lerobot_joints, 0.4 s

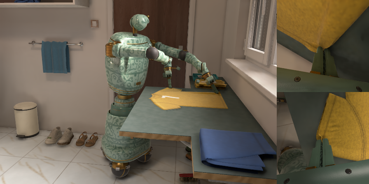R joints 103 -11 -107 95 109 -110 112, 420 73 817, 32 -20 -93, 47 -81 34, 2. L joints 92 17 -93 55 71 -61 -76, 768 152 818, 62 2 -79, -46 82 -35, 2. Torso joints 227. Base. Camera 1458 -1606 1289, -61 75 -26, 78 63 1
{"right_j1.pos": 102.9, "right_j2.pos": -10.6, "right_j3.pos": -107.1, "right_j4.pos": 95.4, "right_j5.pos": 109.3, "right_j6.pos": -109.6, "right_j7.pos": 111.7, "right_grip.pos": 2, "left_j1.pos": 91.8, "left_j2.pos": 16.5, "left_j3.pos": -93.2, "left_j4.pos": 54.6, "left_j5.pos": 70.7, "left_j6.pos": -60.7, "left_j7.pos": -75.8, "left_grip.pos": 2, "t1.pos": 226.7, "forward.pos": 0.0, "left.pos": 0.0, "turn_left.pos": 0.0}

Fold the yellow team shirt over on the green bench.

{"right_j1.pos": 105.9, "right_j2.pos": -9.3, "right_j3.pos": -104.8, "right_j4.pos": 97.5, "right_j5.pos": 113.0, "right_j6.pos": -111.8, "right_j7.pos": 112.4, "right_grip.pos": 0, "left_j1.pos": 93.1, "left_j2.pos": 16.3, "left_j3.pos": -92.7, "left_j4.pos": 55.2, "left_j5.pos": 71.9, "left_j6.pos": -62.7, "left_j7.pos": -75.4, "left_grip.pos": 0, "t1.pos": 226.2, "forward.pos": 0.0, "left.pos": 0.0, "turn_left.pos": 0.0}
